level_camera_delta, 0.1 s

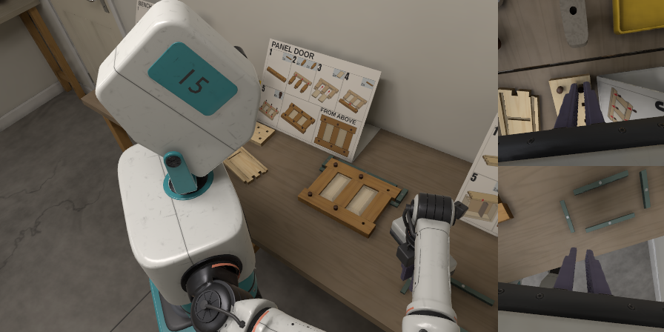R 226 857 400, 0 100 0, 39 0 -92, 18. L -148 955 1114, 0 100 0, 65 0 76, 11. Base. Camera 994, -11 73 67, 99 15 0

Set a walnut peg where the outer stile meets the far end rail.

R500500500500500500500 L503474496500500500489 B500500500
